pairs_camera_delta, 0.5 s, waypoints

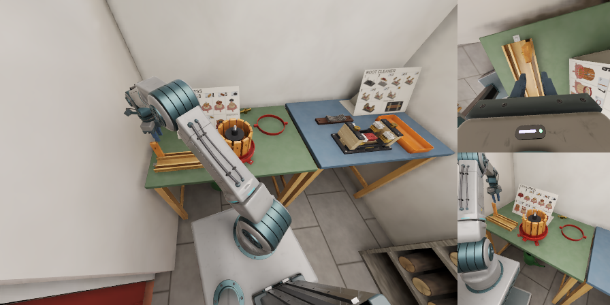R -360 -84 786, 0 60 80, 2 -80 60, 32. Base. Camera 764, 0 -60 -80

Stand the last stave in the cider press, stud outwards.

position x=-42 y=+13 z=+0 rotation rx=+0.0 ry=-4.9 rz=-6.3
